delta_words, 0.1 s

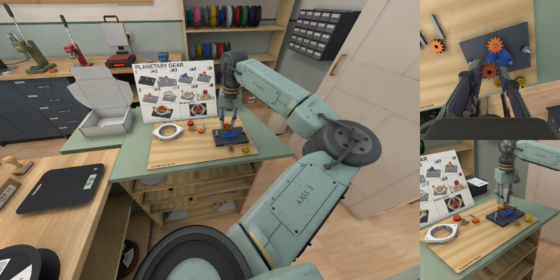R 78 385 498, 1 100 1, 99 0 -12, 31. Camera 491, 0 70 71, 100 0 0

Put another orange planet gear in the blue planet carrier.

R left 2 down 4 near 8 tipnear 1 ccw 1 close 6
